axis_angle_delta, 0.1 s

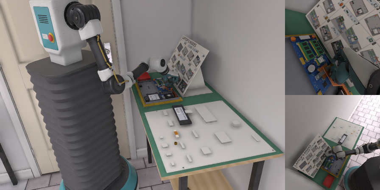R 440 -337 21, 4 0 -100, 98 -17 4, 1, tips 15 35 106, 19 57 108, 7 45 63, -10 43 56, -22 41 51. Base. Camera -641 -1068 642, 66 59 -46, 64 -77 -7

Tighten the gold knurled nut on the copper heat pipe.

position: 0.0 0.2 0.0; rotation: 0.01 0.00 -1.00 12.4; gripper: 0.0; thumb: 0.4 1.4 -0.7; index: 0.2 -1.4 -0.9; middle: 0.0 0.0 0.1; ring: -0.1 0.0 0.0; little: 0.1 -0.1 0.1
base: 0.0 0.0 0.0
